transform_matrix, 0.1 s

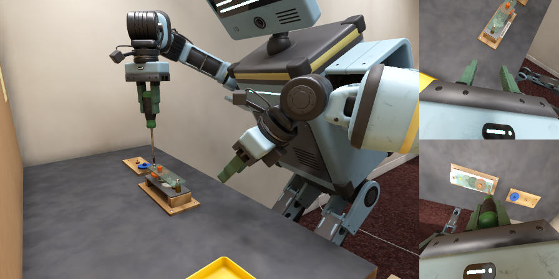R 510 -62 229, 1 1 -100, 62 -78 0, 29. L 409 210 125, 32 -58 -75, -87 -49 1, 50. Base. Camera 658 642 322, -41 -88 -25, -91 42 -2
right matrix: 0.783 0.622 0.010 0.510 0.622 -0.783 0.005 -0.062 0.011 0.002 -1.000 0.229; gripper: 0.029
left matrix: 0.370 -0.871 0.323 0.409 -0.648 -0.491 -0.582 0.210 0.665 0.006 -0.746 0.125; gripper: 0.050
base: 0.000 0.000 0.000

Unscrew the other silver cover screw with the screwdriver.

right matrix: 0.978 0.206 0.012 0.510 0.206 -0.978 0.001 -0.062 0.012 0.002 -1.000 0.229; gripper: 0.001
left matrix: 0.370 -0.871 0.323 0.409 -0.648 -0.491 -0.582 0.210 0.665 0.005 -0.746 0.125
